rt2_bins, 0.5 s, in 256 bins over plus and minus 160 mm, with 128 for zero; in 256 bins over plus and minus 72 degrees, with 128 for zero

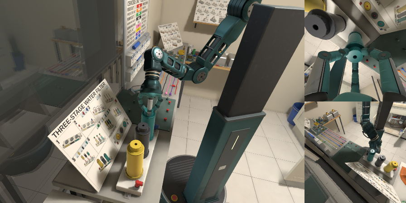R -22 433 201, 0 -1 -100, 95 -32 1, 34, tips 0 -26 152, 22 12 151, -22 13 152. Base. Camera -634 664 697, 77 -30 -56, -31 -95 9

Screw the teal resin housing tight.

0 128 128 128 128 128 54 191 128 113 134 145 138 137 110 138 138 128 128 128
